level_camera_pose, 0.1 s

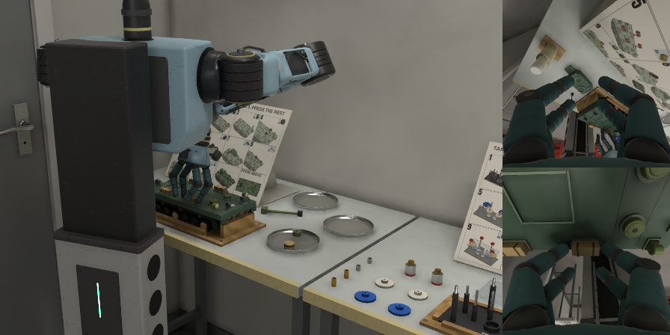R -167 567 1552, -21 95 -22, 74 1 -67, 41, tips 18 -30 131, 19 27 131, -19 22 131, -19 -23 131. L -270 468 1962, 1 97 -24, 100 0 2, 30, tips 19 23 131, 19 -23 131, -19 -23 131, -19 23 131. Base. Camera 1449, 0 30 95, 100 0 0
R458642638479595478574501433041t500500500i500500500m500500500r500500500 L433617741501597476600500502030t500500500i500500500m500500500r500500500 B500500500

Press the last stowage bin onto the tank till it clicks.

R458639638479595478574501433049t500497500i500505500m500509500r500493500 L433617741501597476600500502029t500499500
